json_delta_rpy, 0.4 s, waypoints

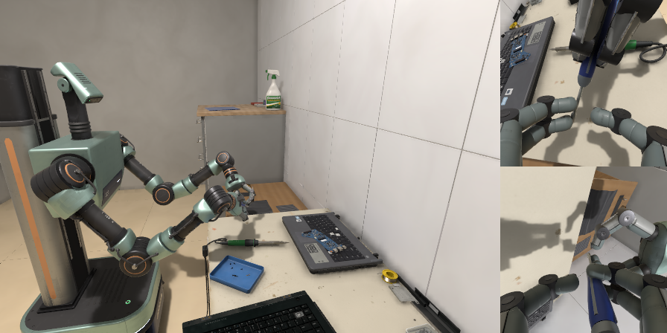R 621 -72 104, 46 73 -51, -28 66 70, 9, tips 0 -14 130, 12 11 131, -12 14 133. L 633 -24 80, 26 -68 -69, -94 -1 -35, 16, tips 0 16 130, 12 -15 131, -12 -19 132. Camera 486 -1007 575, 16 94 -30, 98 -17 -1

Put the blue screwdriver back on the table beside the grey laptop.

{"right": {"position": {"x": -0.1, "y": -0.6, "z": -1.4}, "rotation": {"roll": -0.2, "pitch": 0.1, "yaw": -0.3}, "grip": 0.00, "thumb": {"thumb_x": 0.0, "thumb_y": 5.8, "thumb_z": 0.1}, "index": {"index_x": 0.0, "index_y": -6.0, "index_z": -1.0}, "middle": {"middle_x": 0.0, "middle_y": -9.9, "middle_z": -1.3}}, "left": {"position": {"x": 0.0, "y": 0.0, "z": 0.7}, "rotation": {"roll": 0.0, "pitch": -0.1, "yaw": 0.1}, "grip": 0.22, "thumb": {"thumb_x": 0.0, "thumb_y": 5.7, "thumb_z": 0.0}, "index": {"index_x": 0.0, "index_y": -6.8, "index_z": -0.5}, "middle": {"middle_x": 0.0, "middle_y": -4.3, "middle_z": -1.9}}}
